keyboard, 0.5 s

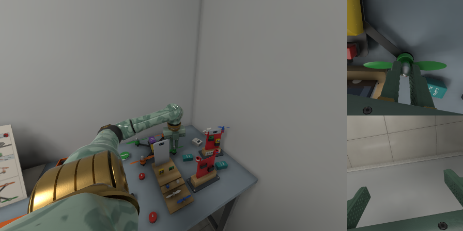R 440 366 -275, 0 100 0, -50 0 86, 110. L 2 438 502, 0 100 0, 97 0 24, 15. Base. Head 60 26. Camera 502, 0 44 90, 100 0 0

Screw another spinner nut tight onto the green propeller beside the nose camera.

L> e56 x15
